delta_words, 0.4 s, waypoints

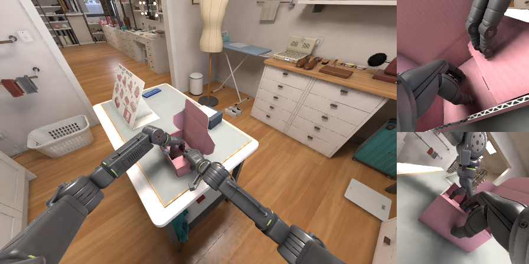R -45 543 389, -25 88 40, -47 -48 74, 49, tips 13 10 105, 17 71 105, 3 71 105, -10 67 102, -23 68 92. L -106 579 475, -1 100 -1, -74 -2 -68, 42, tips 13 -12 105, 17 -66 106, 3 -66 105, -11 -67 102, -23 -68 92. Base. Head 0 43. Camera 1403, 0 68 74, 100 0 0

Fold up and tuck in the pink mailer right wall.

R right 2 down 9 near 2 tipnear 6 tipright 4 close 22t498508500i500493499m500496500r500498500l500498500 L left 2 down 6 near 1 tipnear 1 tipleft 1 open 1t500499500i500499499m500500501r500500500l500501500 B500500500
